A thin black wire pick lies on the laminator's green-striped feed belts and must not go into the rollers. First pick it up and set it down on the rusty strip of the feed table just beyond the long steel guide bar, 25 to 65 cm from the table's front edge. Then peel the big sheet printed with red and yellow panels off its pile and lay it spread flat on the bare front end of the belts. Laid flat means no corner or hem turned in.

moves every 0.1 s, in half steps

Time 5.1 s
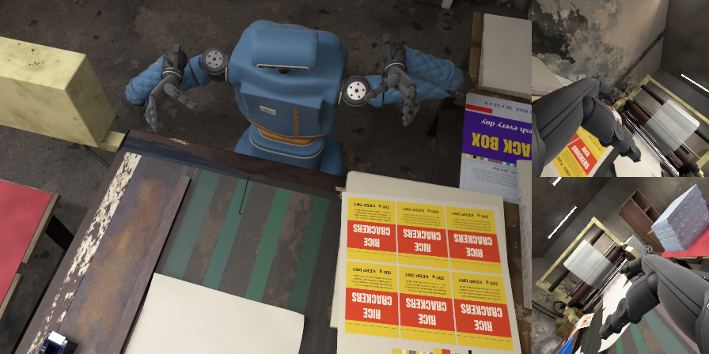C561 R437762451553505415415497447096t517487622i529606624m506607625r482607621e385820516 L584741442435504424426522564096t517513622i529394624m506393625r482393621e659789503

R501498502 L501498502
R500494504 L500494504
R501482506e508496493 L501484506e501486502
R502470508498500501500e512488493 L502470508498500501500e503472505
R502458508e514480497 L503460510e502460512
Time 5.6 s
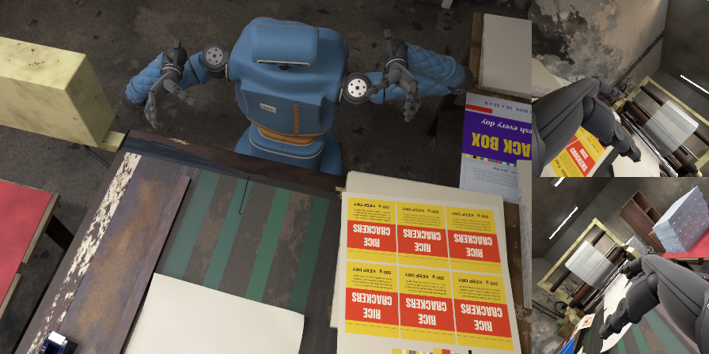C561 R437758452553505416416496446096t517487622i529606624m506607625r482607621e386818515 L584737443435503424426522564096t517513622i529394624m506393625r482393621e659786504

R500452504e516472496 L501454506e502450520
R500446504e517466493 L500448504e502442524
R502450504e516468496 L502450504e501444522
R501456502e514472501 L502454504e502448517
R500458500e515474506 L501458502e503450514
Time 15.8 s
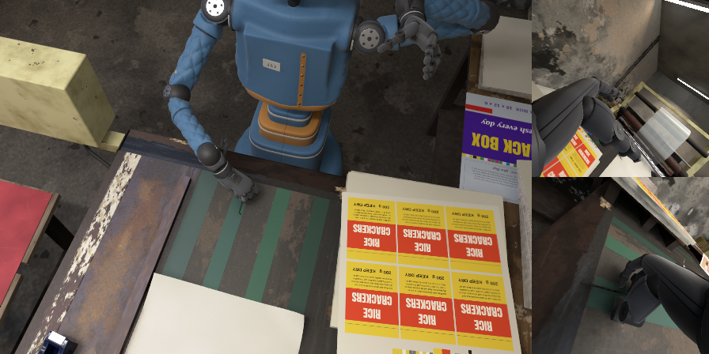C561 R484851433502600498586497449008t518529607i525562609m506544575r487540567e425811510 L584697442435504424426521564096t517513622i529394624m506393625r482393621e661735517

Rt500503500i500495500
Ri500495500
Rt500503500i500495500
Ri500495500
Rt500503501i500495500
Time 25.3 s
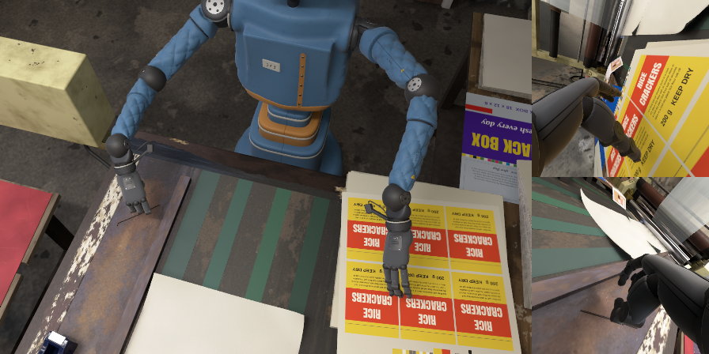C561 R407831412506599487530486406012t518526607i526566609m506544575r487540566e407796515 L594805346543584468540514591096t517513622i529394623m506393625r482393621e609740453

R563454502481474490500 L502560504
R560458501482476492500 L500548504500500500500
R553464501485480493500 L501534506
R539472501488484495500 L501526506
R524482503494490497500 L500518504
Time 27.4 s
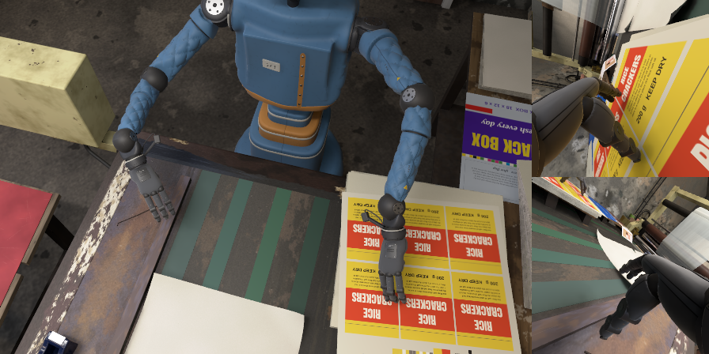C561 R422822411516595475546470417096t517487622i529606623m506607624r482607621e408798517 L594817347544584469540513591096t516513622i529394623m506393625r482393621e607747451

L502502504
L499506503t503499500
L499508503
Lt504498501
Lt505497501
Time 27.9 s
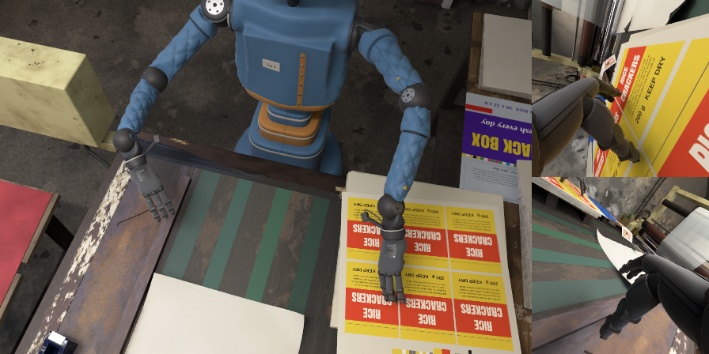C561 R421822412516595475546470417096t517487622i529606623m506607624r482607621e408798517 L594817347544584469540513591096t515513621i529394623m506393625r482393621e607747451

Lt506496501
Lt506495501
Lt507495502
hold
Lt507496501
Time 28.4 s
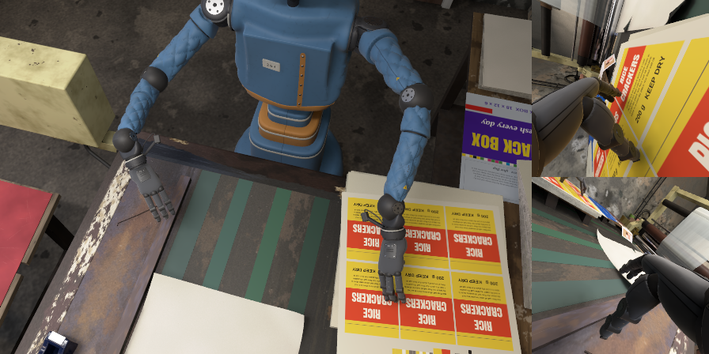C561 R421822411516595475546470417096t517487622i529606623m506607624r482607621e408798517 L594817347544584469540512591096t516513621i529394623m506393625r482393621e607747451

hold
R511496503497498499500t500505501i499490501m500494500r500495500 L498506508
R526496502495494498500t500510501i498484501m500489500r501490500 L487504518t508496501
R547498499491488496500t500510501i499485501m500487500r501489500 L473504531497502504500
R572496499488484495500t500512500i499494500m500487500r501489500 L463506545497504504500
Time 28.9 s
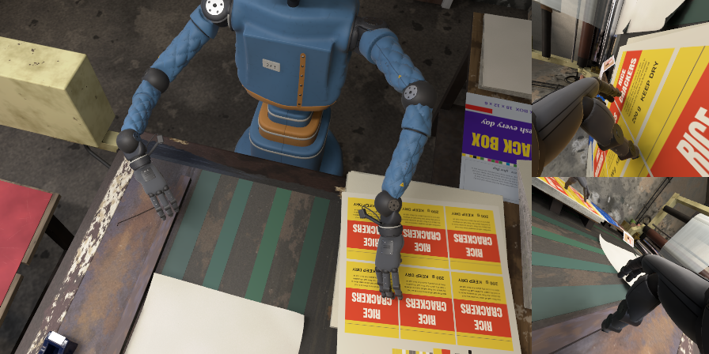C561 R427822411519594472550466420081t517496623i528591624m506597624r483598621e409801517 L591817350544584469541513590096t516509622i529394623m506393625r482393621e608744452

R589494499485480494500t500507500i500496500m500495500r501490500 L458506553499506503500t509500500
R595494498485478493500t500506500m500495500r500496500 L456506556499506503500
R597494497482478492500t500504500i500496500m500498500r500497500 L456506556497506504500t509501500
R598496499483478493500t500503500i500499500 L456506556499506503500
R597496497483478493500t500501500m500499500e537518480 L457508558499506503500t509501501e514502504
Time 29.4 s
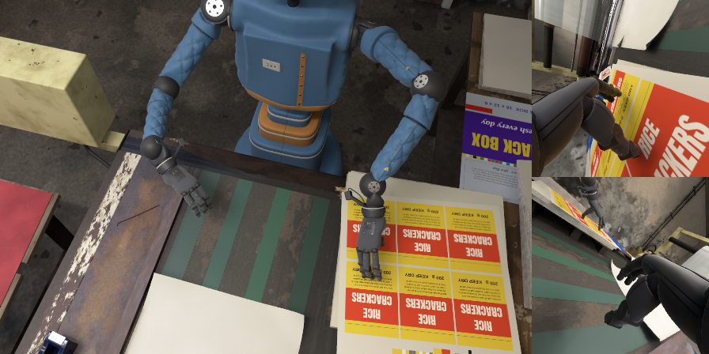C561 R453821410531588463562452438065t517506623i527586624m506589624r484589621e417808514 L580817364542584466547513588096t517509622i529394623m506393625r482393621e613739455

R597496497484478491500e540516478 L457508558499506503500e514504504
R597496497485478493500 L457508558499506503500t509500500
R597496497483478493500 L456508556499506503500
R597496497483478493500 L459506554499504503500t510500500
R597494497484478491500 L464506547499504503500
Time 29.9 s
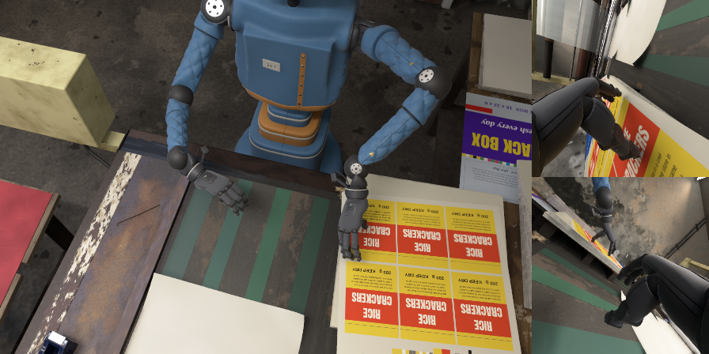C561 R481820408545579458569439461065t517506623i527587624m506588624r484588621e430812509 L568817378540584463552512584096t517509622i529394623m506393625r482393621e615736457

R597496497485478493500 L474500535
R595498494485480494500 L488486520
R591500491488486495500 L498466508
R587504489492492498500 L504444503t500501500
R582506487495494498500 L507424501t493503500e520476519
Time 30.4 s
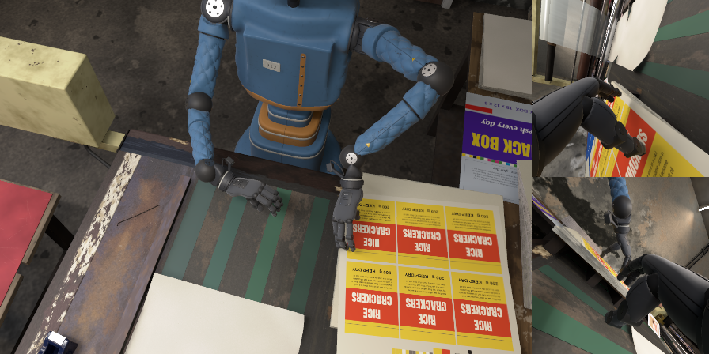C561 R507820405556571457571432480065t517506623i527587624m506588624r484588621e446813501 L565811382538584463553513584096t526510622i529394623m506393625r482393621e616732459

R578508485e551480472 L513416499498500501500t492503500e528484521
R567508486e538478474 L515416499t494502500e521478522
R551504488e525478479 L512420498e512472521
R531502494e515482485 L511430499
L507448501
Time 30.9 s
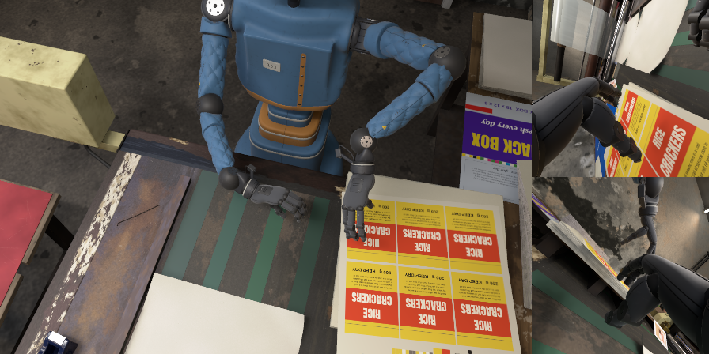C561 R524823401557570458571432481065t517506623i527587624m506588624r484588621e455808496 L569790381538584462553514584096t517513622i529394623m506393625r482393621e623725466

L504468500
L501484502
hold
hold
hold
R499498503
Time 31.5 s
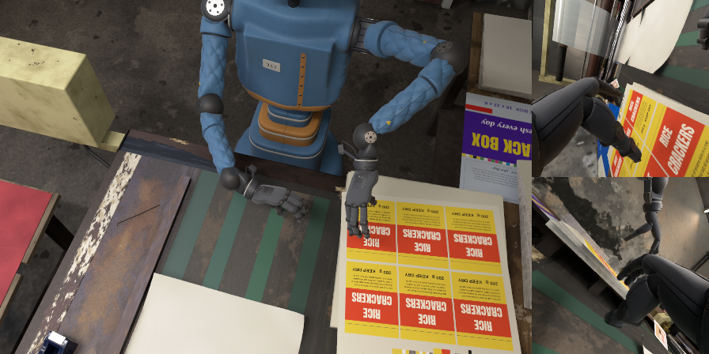C561 R524823401557570458571432481065t517506623i527587624m506588624r484588621e455808496 L570786381538584462553514584096t517513622i529394623m506393625r482393621e623724467

hold
L496500502
hold
hold
hold
L508500498502496504500
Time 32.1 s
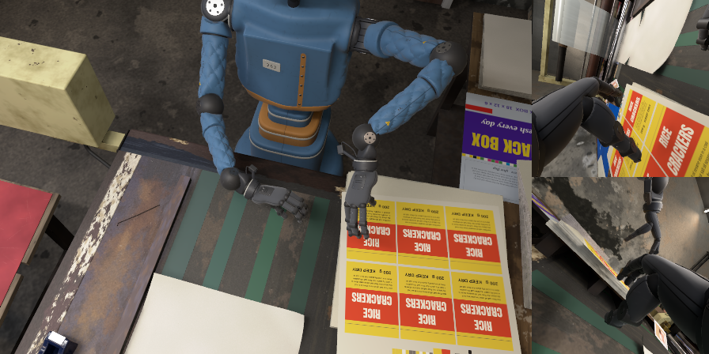C561 R524823401557570458571432481065t517506623i527587624m506588624r484588621e455808495 L570786381538584462553514584096t517513622i529394623m506393625r482393621e623724467

L519508494505490509500
L532516487508484514500
L541520482510480518500
L546524479512478521500
L548526479512476521500
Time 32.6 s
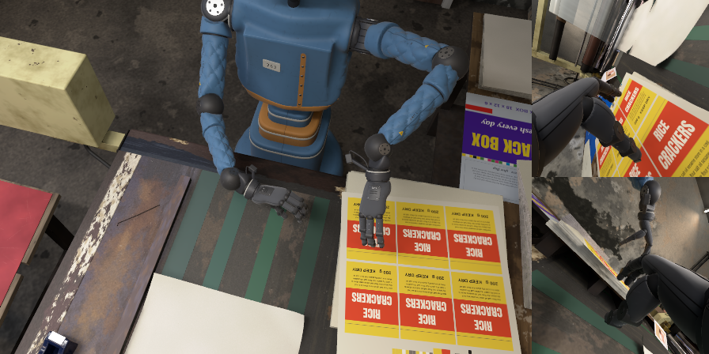C561 R524823401557570458571432481065t517506623i527587624m506588624r484588621e455808495 L579792376530592475538513592096t517513622i529394623m506393625r482393621e626728466

L548526479512476521500
L546526479512476521500
L548524479512476521500
L549526478512476521500
L550530479511478519500
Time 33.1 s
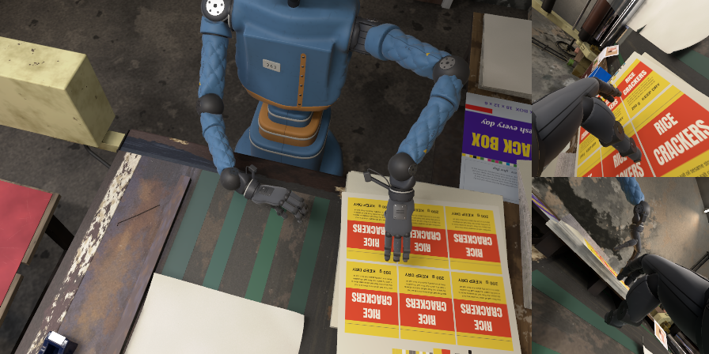C561 R524823401557570458571432481065t517506623i527587624m506588624r484588621e455808496 L592800370515599492513506599096t517513622i529394623m506393625r482393621e628735464

L548536480510480518500
L544548485507486512500
L535556490503494505500
L521548497
L510538501
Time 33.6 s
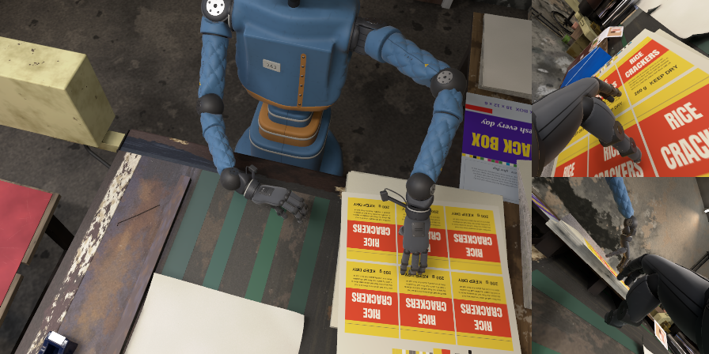C561 R524823401557570458571432481065t517506623i527587624m506588624r484588621e455808496 L602814366506600499502501600096t517513622i529394623m506393625r482393621e628743461

L502528504
L499520503
hold
hold
R499496503
hold
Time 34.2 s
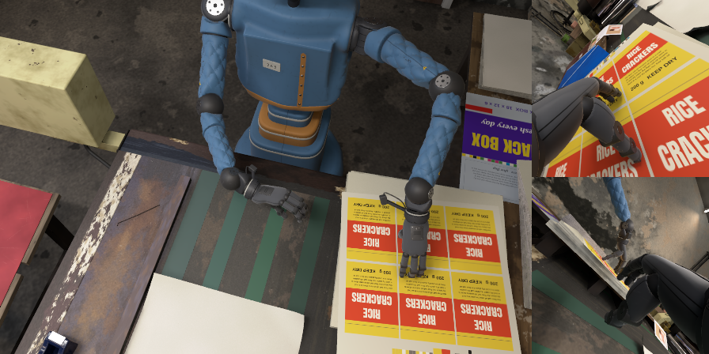C561 R524823401557570458570432481065t517506623i527587624m506588624r484588621e455808496 L603819366506600498502502600096t517513622i529394623m506393624r482393621e628745461

L497502506m500499500
L489502517
L480502529500502500500t500499500
L475502537500504500500
L472502540500506500500
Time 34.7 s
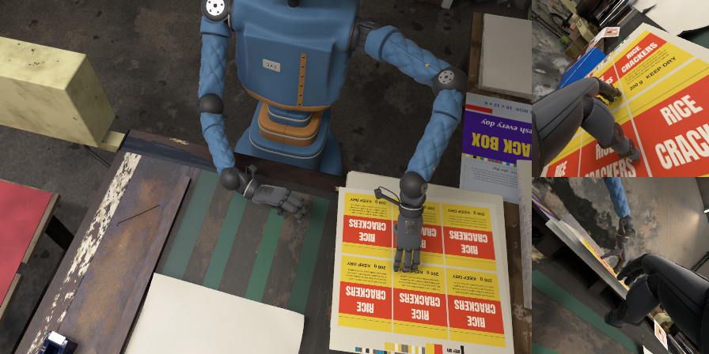C561 R524823401557570458571432481065t517506623i527587624m506588624r484588621e455808495 L599819371506600498504502600096t516512622i529394623m506392624r482393621e630743462

L473502538
L476502531500504500500t502501500e506502503
L486502521m500501500e504508500
Lt503501500
L497502506m500502501
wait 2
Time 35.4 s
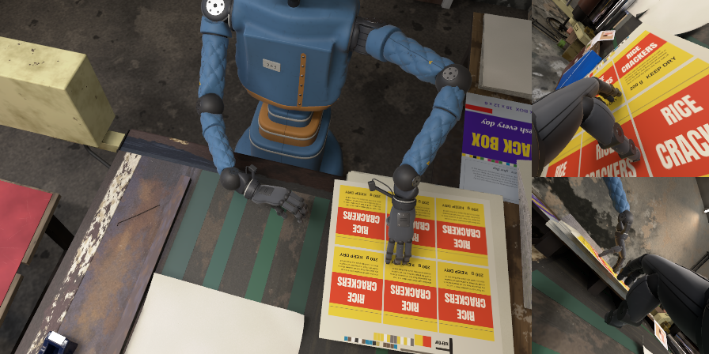C561 R524823401557570458571432481065t517506623i527587624m506588624r484588621e455808496 L595819376506600498507502600096t516512622i529394623m506393625r482393621e632742464

L498502505t503502499
hold
Lt503501499
Lt502499500m500502500
Lt502498501
Lt501496501
Lt501495502
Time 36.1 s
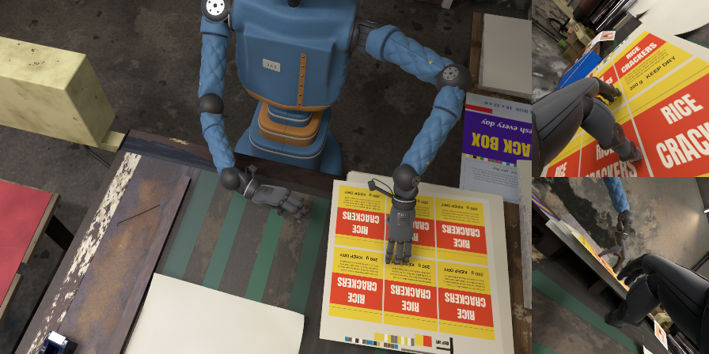C561 R524823401557570458571432481065t517506623i527587624m506588624r484588621e455808496 L595819376506600497507502600096t518513621i529394623m506392624r482393621e632742465

Lt501494502
Lt501493502
Lt501492502
Lt501494502
Lt501496501m500503501
hold
Lt501497500
hold
Lt500498500m500504500
Lt500497501
hold
Lm500503501
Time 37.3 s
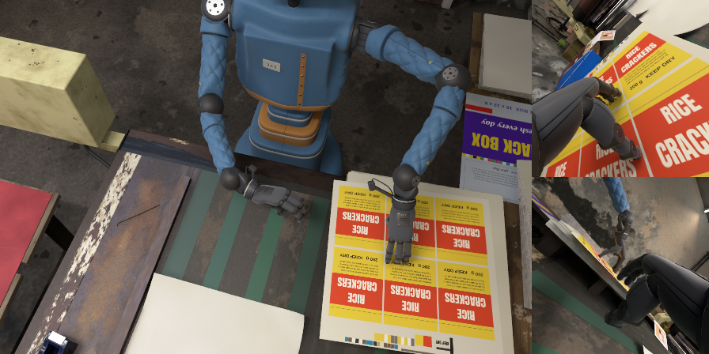C561 R524823401557570458571432481065t517506623i527587624m506588624r484588621e455808495 L595819376506600498506502600096t518510622i529394623m506394624r482393621e632742465

hold
Lm500502501
Lt500498500
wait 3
Lm500502500
hold
Lm500501501
Lm500501501
hold
hold
Lm500501500
hold
L497502506t499498500
L488502520500502500500
L478502535500504500500
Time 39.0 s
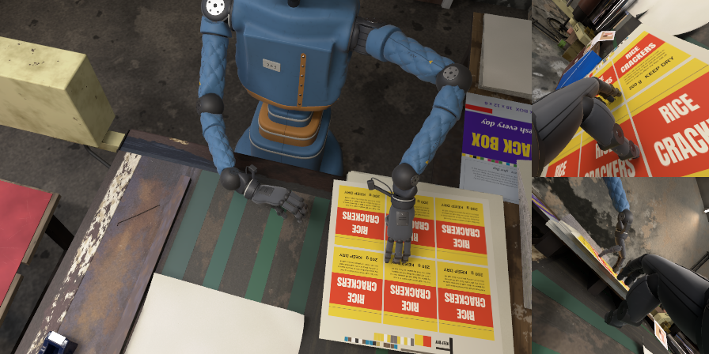C561 R524823401557570458571432481065t517506623i527587624m506588624r484588621e455808495 L594819377506600497507502600096t516508622i529394623m506393625r482393621e633742465

L470502546500506500500
L465502553500506500500t502500500
L463502557500506500500t503500501m500501500
L463502557500506500500
L463502557500506500500t504500500
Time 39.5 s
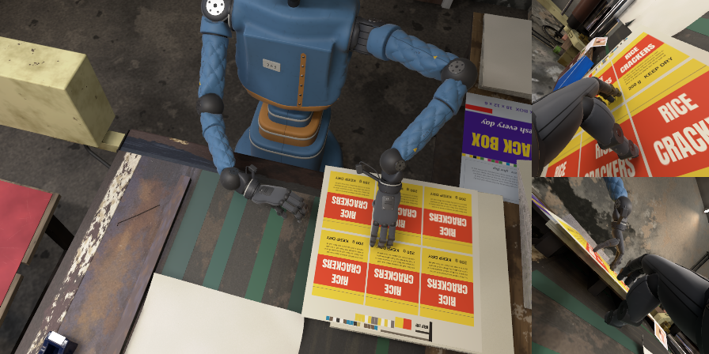C561 R524823401557570458571432481065t517506623i527587624m506588624r484588621e455808496 L585818390505600497513502599096t516508622i529394623m506394625r482393621e636740468

L464502554500506500500m500499500
L469502547500506500500t504501500
L476498536500504500500
L487486523500502500500
L497466511
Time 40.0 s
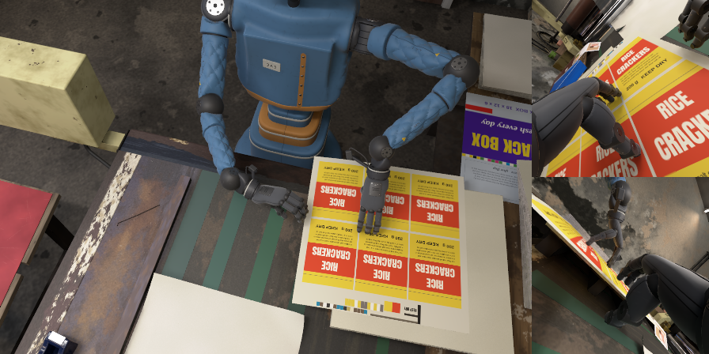C561 R524823401557570458571432481065t517506623i527587624m506588624r484588621e455808495 L578818400505600497517502598096t519508622i529394623m506393625r482393621e638739470

L505444502t499503500
L512428498t498504500
L523420496t498504500e514484522
L529416495e517490523
L529420495
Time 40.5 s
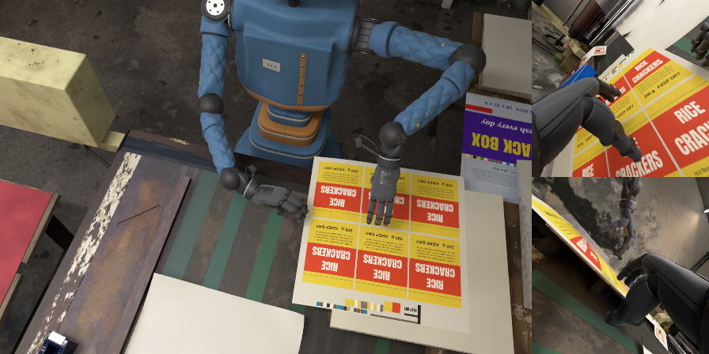C561 R524823401557570458571432481065t517506623i527587624m506588624r484588621e455808496 L583799399505600497517502598096t518513622i529394623m506393625r482393621e642735477

L525428495t499500500
L517444498
L511462499
L504480500
hold
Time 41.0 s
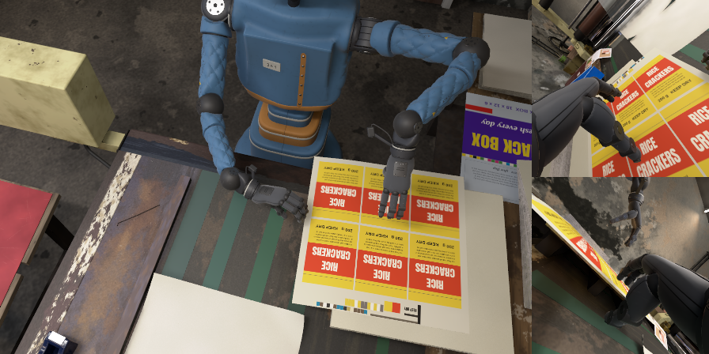C561 R524823401557570458571432481065t517506623i527587624m506588624r484588621e455808496 L588787397505600497517502598096t517513622i529394623m506393625r482393621e644733480

hold
R501496502t500501500i500498500
R512496498498502501500t500506500i499494500m500495500r500496500
R526496490496502500500e516482484
R537496484492502502500t500506500i499494500m500495500r500496500e524472478
